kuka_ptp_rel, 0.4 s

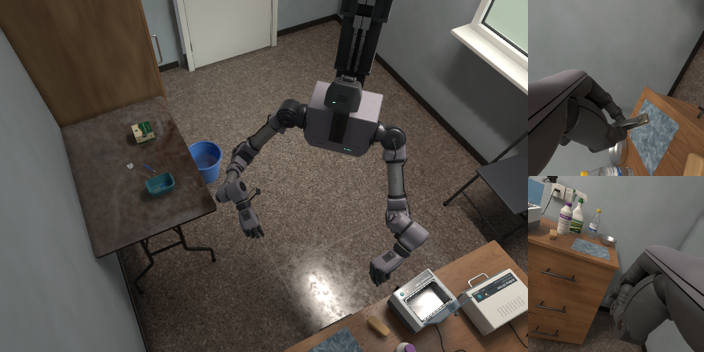R joints 10 35 104 -106 62 159, 500 -201 940, 16 43 -89, 81 47 37, 0, tips 21 44 80, 20 46 124, 5 43 75, -11 40 66, -27 38 60. L joints 38 19 113 44 -95 -46, 611 283 1065, 51 11 -85, -48 86 -18, 0, tips 15 -38 124, 21 -53 125, 5 -44 66, -12 -42 59, -27 -39 53. Torso joints 396. Base. Camera 1275 61 2505, -56 -18 -81, -31 95 0

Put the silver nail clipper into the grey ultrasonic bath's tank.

R: PTP_REL {A1 0.05, A2 0.11, A3 -0.09, A4 0.11, A5 -0.01, A6 -0.07}
L: PTP_REL {A1 0.03, A2 -0.17, A3 -0.03, A4 -0.14, A5 -0.02, A6 -0.03}
SET_base({forward -23.8, left 35.0, turn_left 8.05})
